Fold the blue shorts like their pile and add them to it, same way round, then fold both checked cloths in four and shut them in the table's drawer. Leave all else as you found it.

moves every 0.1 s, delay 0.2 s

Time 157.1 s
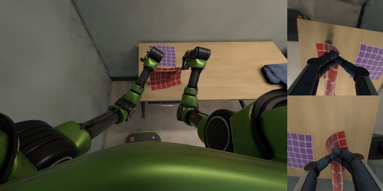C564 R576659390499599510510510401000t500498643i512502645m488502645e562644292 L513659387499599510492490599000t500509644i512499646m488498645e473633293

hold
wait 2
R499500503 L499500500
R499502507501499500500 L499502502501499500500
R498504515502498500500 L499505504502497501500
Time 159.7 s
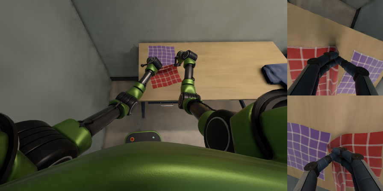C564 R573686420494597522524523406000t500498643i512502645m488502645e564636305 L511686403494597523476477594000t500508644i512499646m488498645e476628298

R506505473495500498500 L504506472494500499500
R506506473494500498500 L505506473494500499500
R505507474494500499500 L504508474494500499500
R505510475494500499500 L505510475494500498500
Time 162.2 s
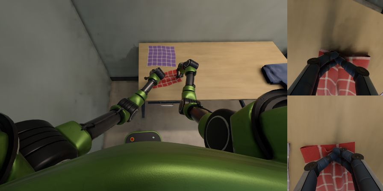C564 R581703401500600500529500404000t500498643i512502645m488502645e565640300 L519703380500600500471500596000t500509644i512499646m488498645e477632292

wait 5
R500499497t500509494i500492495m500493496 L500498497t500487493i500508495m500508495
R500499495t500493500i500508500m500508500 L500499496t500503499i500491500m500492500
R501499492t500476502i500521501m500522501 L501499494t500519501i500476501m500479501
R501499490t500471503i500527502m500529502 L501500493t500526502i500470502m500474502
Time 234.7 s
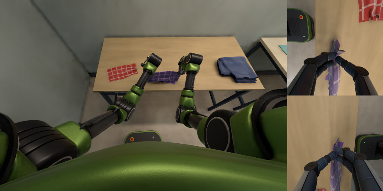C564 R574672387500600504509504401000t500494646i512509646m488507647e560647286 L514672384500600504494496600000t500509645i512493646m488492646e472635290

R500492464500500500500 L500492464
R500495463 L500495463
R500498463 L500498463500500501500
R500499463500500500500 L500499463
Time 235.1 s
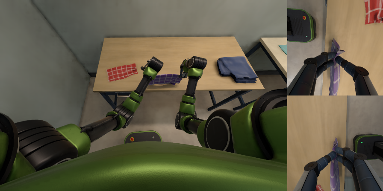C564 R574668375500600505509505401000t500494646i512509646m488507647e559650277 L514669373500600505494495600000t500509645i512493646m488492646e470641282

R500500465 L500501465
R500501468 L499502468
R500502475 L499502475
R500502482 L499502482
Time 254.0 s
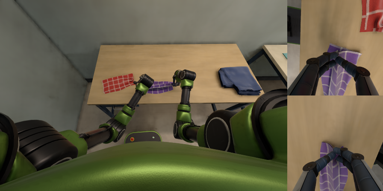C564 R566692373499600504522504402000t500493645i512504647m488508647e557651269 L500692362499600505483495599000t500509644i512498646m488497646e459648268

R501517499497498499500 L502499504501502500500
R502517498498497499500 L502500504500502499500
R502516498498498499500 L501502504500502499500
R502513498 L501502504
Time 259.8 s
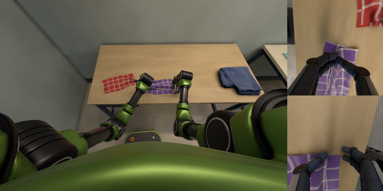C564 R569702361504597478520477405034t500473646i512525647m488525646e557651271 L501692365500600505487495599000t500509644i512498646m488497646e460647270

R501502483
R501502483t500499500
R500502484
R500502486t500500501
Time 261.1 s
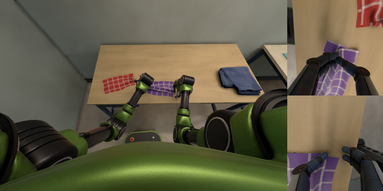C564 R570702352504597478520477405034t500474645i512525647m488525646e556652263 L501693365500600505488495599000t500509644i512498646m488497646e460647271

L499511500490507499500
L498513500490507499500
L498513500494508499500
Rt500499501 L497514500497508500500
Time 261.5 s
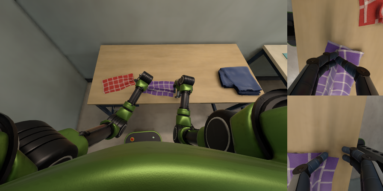C564 R570702352504597478520477405034t500474646i512525647m488525646e556652263 L501696365500600494495506600000t500509644i512498646m488497646e461646275

L498514502503507500500
L498513503506505500500
L499509503507503499500
L499506502506502499500
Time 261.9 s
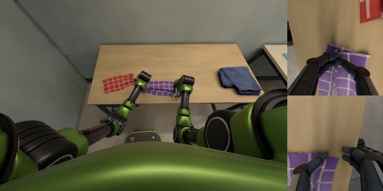C564 R570702352504597478520477405034t500474646i512525647m488525646e556652263 L500701366500600492504508600000t500509644i512498646m488497645e461646275

Rt500499500
hold
L500500500501500500500
hold
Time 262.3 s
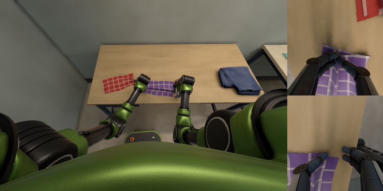C564 R570702352504597478520477405034t500474646i512525647m488525646e556652263 L500703367500600498506502600000t500509644i512498646m488497645e460647273

hold
hold
hold
Rt500498500
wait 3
L500501498t500491496i500507497m500507497
Rt500499501 L499501497t500502499i500495499m500495499
L499500496t500513501i500481501m500482501
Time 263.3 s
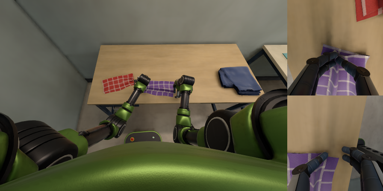C564 R570703352504597477520477405034t500474645i512525647m488525646e556652263 L500704367500600499506501600000t500509644i512498646m488497645e460647273

R499501498 L499499495t500517502i500480501m500479501
R499497498 L500494495t500515502i500479501m500481501
R500491498 L499489495t500508501i500484501m500488501
R500480499 L499479495i500494500m500495500
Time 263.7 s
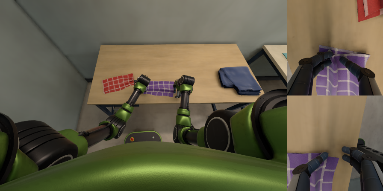C564 R570702352504597477520477405034t500474646i512525647m488525646e556652263 L500703366500600499506501600029t500524645i512479646m488478646e459647272

R500470499 L499471495
R499466499t500501499 L499467492i500502500
R499467499 L499468490
R499474500 L499476490
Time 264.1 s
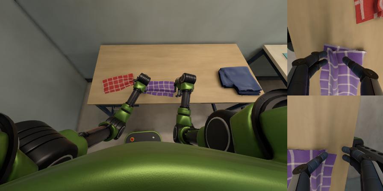C564 R570694352504597477520477405035t500473646i512525647m488525646e556652264 L500695364500600499506501600037t500527645i512473646m488474646e459648270

R499483501 L499484492
L499492495
hold
R500498499
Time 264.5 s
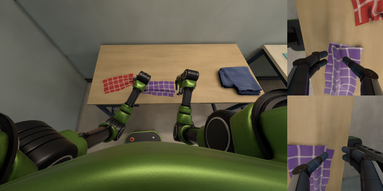C564 R570687353504597477519477405034t500474645i512525647m488525646e557652266 L500688361500600499506501600037t500527645i512474646m488473646e458648269

hold
hold
B499500500
B490500500
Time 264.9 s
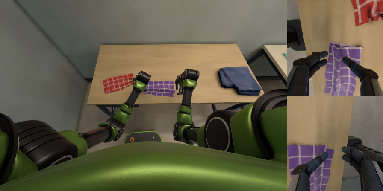C564 R570687352504597477520476405034t500474645i512525647m488525646e557652267 L500688361500600499506501600037t500527645i512474646m488474646e458648269

B475501500
R499498496 B462501500
B456501500
B460501500
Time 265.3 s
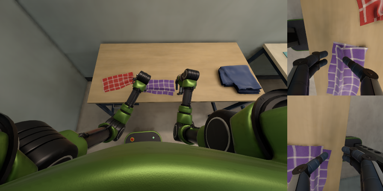C565 R570687350504597476520476405034t500474645i512525647m488525646e557652263 L500688359500600498506502600037t500527645i512474646m488474646e458648266

B474501500
hold
hold
hold
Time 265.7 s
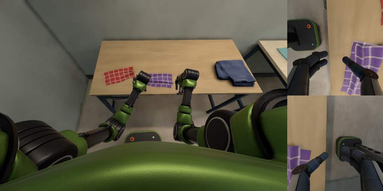C564 R570686355504597478520477405034t500474645i512525647m488525646e556652271 L500687364500600500506500600037t500527645i512474646m488473646e458648274

hold
hold
hold
hold
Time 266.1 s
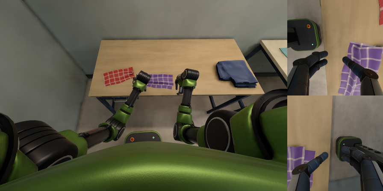C564 R570687352504597477520476405034t500474645i512525647m488525646e557652265 L500688361500600498506502600037t500527645i512474646m488473646e458648268

hold
hold
hold
hold
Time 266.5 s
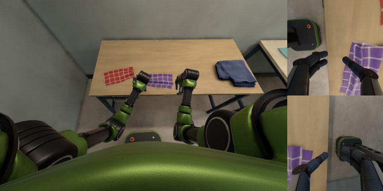C564 R570687353504597477520476405034t500474645i512525647m488525646e557652267 L500688362500600499506501600037t500527645i512474646m488473646e458648270

hold
R499498499501499500500t500497500i500503500m500503500 L496497496501497500500t500498500i500502500m500501500
R499499502501497501500t500492500i500508500m500508500 L492497496502493499500i500501500
R498498505502495501500 L486496493503487499500t500493498i500505499m500504499
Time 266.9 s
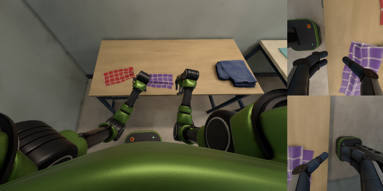C564 R570687353504597477520477405035t500473645i512525647m488525646e557652267 L499688361500600499505501600036t500527645i512474646m488474646e458648269

R497498507503494501500 L481494491504482498500t500499500i500501500m500500501
R496497507504493501500 L479494489505480498500t500494498i500505499m500504499
R496497507504492502500 L478494488505479498500t500501501i500500501m500501501
R496497508504492502500 L478495488505479499500t500497500i500503500m500503500
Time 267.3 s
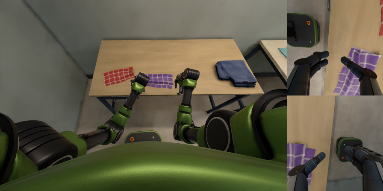C564 R569687355504598480526480406049t500466645i512533647m488533646e557652267 L494686358502600503487497599029t500523645i512477646m488475646e456650264

R496497508503492502500 L478495488505479499500t500503502i500499501m500500501
R495498508503492502500 L479496488504479499500t500502500i500499500
R495498508503492502500 L479497488504479499500t500502500
R494498508504492502500 L480497488505478499500t500501500
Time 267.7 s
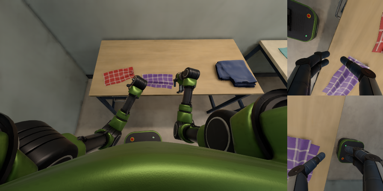C564 R568686358504599484536484408050t500466645i512533647m488533646e557651269 L487685355502599510462492592029t500523646i512478647m488477647e453651259

R494498507504492502500 L480498488505478498500
R494498507504492502500 L481498488505479498500
R495498508503492502500 L481499488505479498500
R495498508503492502500 L481500488505479498500
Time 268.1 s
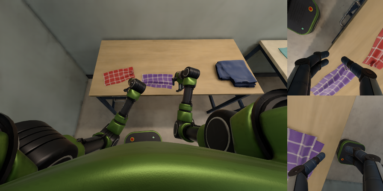C564 R566685361503599489546489412050t500466645i512533647m488533646e557651270 L480684351501599516439488578030t500524645i512477647m488477647e450652254

R494498508503492502500 L482500488505479497500
R494499508504493501500 L482500487505480495500
R494499507504493501500 L482500487506481493500
R494499507503493501500 L481502486507482492500
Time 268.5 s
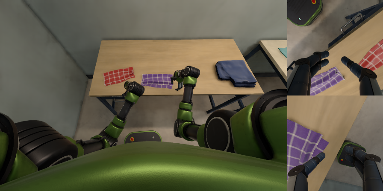C564 R564685364502600493554493416050t500466645i512533647m488533646e558651272 L474684347500597523421486559030t500524645i512477647m488477647e448652250

R494499507501492501500 L481503486507482491500
R494499508501491501500 L481504486507481491500
R493499508501491501500 L482504486507481491500
R493499508501492500500 L483505486508482491500
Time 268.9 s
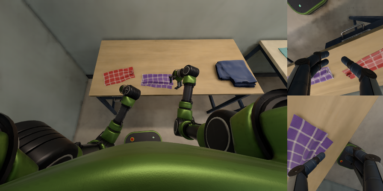C564 R562685367501600495562496421050t500466645i512533647m488533646e558651274 L467685342504595531408491539030t500524645i512477647m488477647e444653242

R492499507500492500500 L482506485508482491500
R492499507500492500500 L482507485508482491500
R492499508501491500500 L483507485507482491500
R492500508501491501500 L484508486507482491500
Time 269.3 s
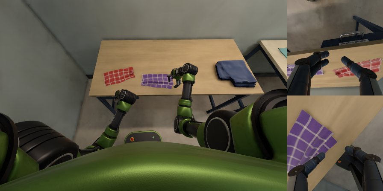C564 R559685370501600496569496428050t500466645i512533647m488533646e558650277 L461687338506591542402499517030t500524645i512477647m488477647e440652234

R492500507501491501500 L484508487507481490500
R492499508500492500500 L485509487507481490500
R492499507500492500500 L485509487508482491500
R491499508500492500500 L486510488508482491500
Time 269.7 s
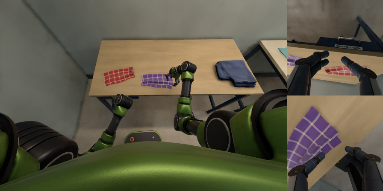C564 R557685373501600497577497436050t500466645i512533647m488533646e558649281 L456690334506586551401510495030t500524645i512477647m488477647e438651226

R490499508501491501500 L487510489508482491500
R490499508501491501500 L489510491507482491500
R490500507501492500500 L490510492507482491500
R490500508500492500500 L491510493507482490500
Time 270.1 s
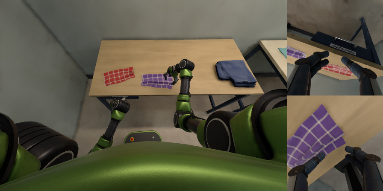C564 R553685377501600497583498444050t500466645i512533647m488533646e558648285 L451693330503580560406522475030t500524645i512477647m488477647e436649220

R490499508501492500500 L492510494507482490500
R489499508501491501500 L493510496507484488500
R489499508501491500500 L493511497508486486500
R489499508500491500500 L493512497508487484500
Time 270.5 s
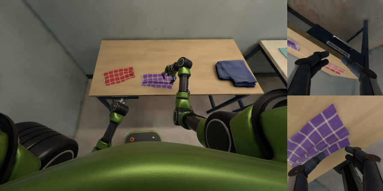C564 R550685379501600498588498453050t500466645i512533647m488533646e557646288 L449697328498574567417536458030t500524645i512477647m488477647e435648217

R488500508500491500500 L493514496508488483500
R488500508500491501500 L494514497508488483500
R487500509501491501500 L494516497508488483500
R488500508501491501500 L495516498508488483500
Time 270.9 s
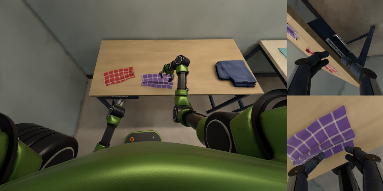C564 R546685383501600498593498463050t500466645i512533647m488533646e557645292 L446702328501567574433555451030t500524645i512477647m488477647e437647211

R487500508501491500500 L495517497508488484500
R487499508501491500500 L495518497508488484500
R486500508500491500500 L495519497508488484500
R487499509500492500500 L496519497508489483500
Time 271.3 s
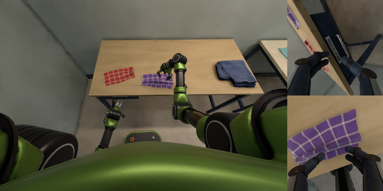C564 R541686386501600499596499474050t500466645i512533647m488533646e555643296 L444707328502559581453572449030t500524645i512477647m488477647e439645207

R487500509500492501500 L497520498508489483500
R486500509501491501500 L497521498508489483500
R486500508501491501500 L498521498508488484500
R487500508501492500500 L498520498507489485500
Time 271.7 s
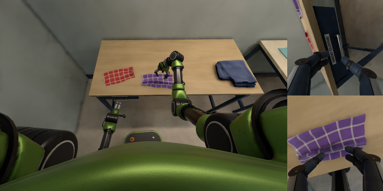C564 R536686389500600499599499484050t500466645i512533647m488533646e554640301 L443715327501550587476584452030t500524645i512477647m488477647e443645205

R488500507501493500500 L499518498506490486500
R490500505500494500500 L499514499505492489500
R493500504500495500500 L500510499504494492500
R496500502 L500505499
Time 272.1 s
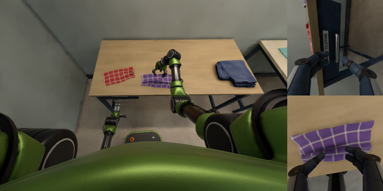C564 R532686392501600500600499493050t500466645i512533647m488533646e553638305 L443721327498543590497590457030t500524645i512477647m488477647e445645206

hold
L500500499500500499500
hold
hold
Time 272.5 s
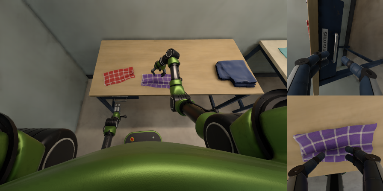C564 R531686393501600500600499495050t500466645i512533647m488533646e552637306 L443722327497541591501591459030t500524645i512477647m488477647e445645206

hold
hold
hold
R501499499
L501499499
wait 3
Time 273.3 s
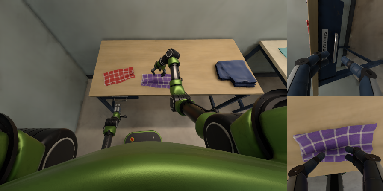C564 R531686393501600500600499495050t500466645i512533647m488533646e552637306 L443722327497541591502591459030t500524645i512477647m488477647e445645206

L500501504
L500503509499500500500
L500506517498500500500
L500509522496500500500
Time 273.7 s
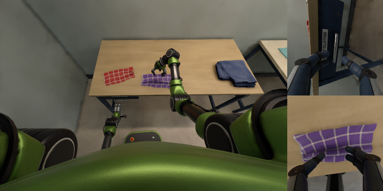C564 R531686393501600500600499495050t500466645i512533647m488533646e552637306 L443723328497541591502591459030t500524645i512477647m488477647e445645207

L499510527496500500500
L499512528495500500500
L499512527
L500512526
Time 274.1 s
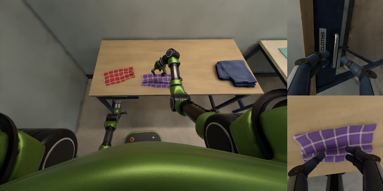C564 R531686393501600500600499495050t500466645i512533647m488533646e552637306 L442727337497545589502589455030t500524645i512477647m488477647e445649217

L500510520
L500507514
L500504506
hold
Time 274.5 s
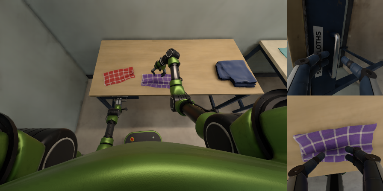C564 R531686393501600500600499495050t500466645i512533647m488533646e552637306 L442731345497547588502588453030t500524645i512477647m488477647e445651226

hold
hold
Lt500496500i500504500m500505500
Lt500495500i500505500
Lt500495500m500506500
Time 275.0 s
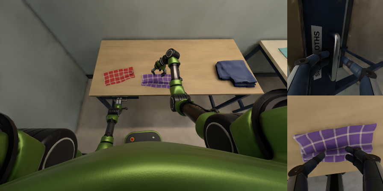C564 R531686393501600500600499495050t500466645i512533647m488533646e552637306 L442731345497547588502588453029t500523645i512478646m488478647e445651227

Lt500495500i500505500m500506500
Lt500495500i500505500m500506500
Lt500495500i500505500m500506500
Lt500495500i500505500m500506500
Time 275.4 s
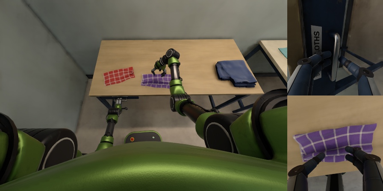C564 R531686393501600500600499495050t500466645i512533647m488533646e552637306 L442731345497547588502588453016t500517646i512484647m488485647e445651227

Lt500495500i500505500m500506500
Lt500495500i500505500m500506500
Lt500495500i500505500m500506500
Lt500500499i500505500m500502499
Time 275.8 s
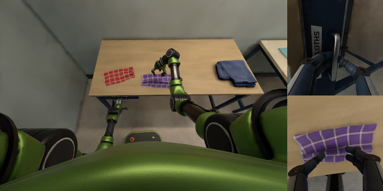C564 R531686393501600500600499495050t500466645i512533647m488533646e552637306 L442731345497547588502588453004t500511646i512489647m488491647e445651227

Lt500498499i500501499m500503498
Lt500490496i500506497m500508496
Lt500482492i500511495m500514494
L500499499t500479489i500515493m500517492
hold
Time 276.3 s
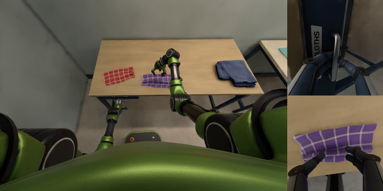C564 R531686393501600500600499495050t500466645i512533647m488533646e552637305 L442731345497547588502588453000t500509645i512492646m488493647e445651227

Lt500482490
Li500509496
L500496496m500511495
L500496494
L500497492
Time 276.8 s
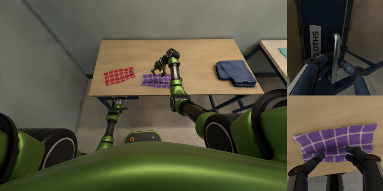C564 R531686392501600500600499495050t500466645i512533647m488533646e552637305 L442732345497547588502588453000t500506644i512497644m488499645e445651226

L500497491
L500496491
L500496491
L500496492m500513493
